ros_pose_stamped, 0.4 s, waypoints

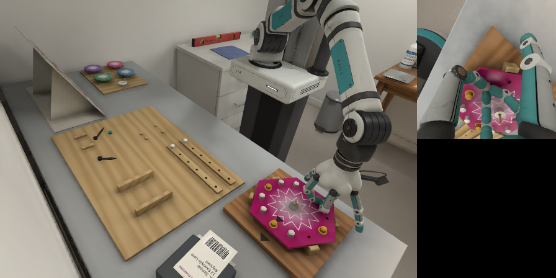R 419 535 854, 0 0 -100, 96 -27 0, 10, tips 0 -13 131, 93 -31 144, 8 10 132, -7 10 132, -90 -29 145. Base. Camera 975 635 1378, -56 -57 -60, -75 65 8
pose: {position: {x: 0.4188, y: 0.5353, z: 0.8536}, orientation: {x: 0.797, y: 0.604, z: -0.002, w: 0.001}}
gripper: {position: 0.0095}
thumb: {thumb_x: 0.0000, thumb_y: -0.0132, thumb_z: 0.1314}
index: {index_x: 0.0933, index_y: -0.0308, index_z: 0.1437}
middle: {middle_x: 0.0077, middle_y: 0.0102, middle_z: 0.1319}
ring: {ring_x: -0.0073, ring_y: 0.0099, ring_z: 0.1320}
little: {little_x: -0.0898, little_y: -0.0292, little_z: 0.1452}
base: {forward: 0.0000, left: 0.0000, turn_left: 0.000}

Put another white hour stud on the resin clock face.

pose: {position: {x: 0.4193, y: 0.5356, z: 0.8480}, orientation: {x: 0.797, y: 0.604, z: -0.002, w: 0.002}}
gripper: {position: 0.0000}
thumb: {thumb_x: 0.0000, thumb_y: -0.0002, thumb_z: 0.1204}
index: {index_x: 0.0930, index_y: -0.0308, index_z: 0.1438}
middle: {middle_x: -0.0003, middle_y: 0.0002, middle_z: 0.1219}
ring: {ring_x: -0.0003, ring_y: -0.0001, ring_z: 0.1230}
little: {little_x: -0.0895, little_y: -0.0290, little_z: 0.1454}
base: {forward: -0.0001, left: 0.0001, turn_left: 0.000}
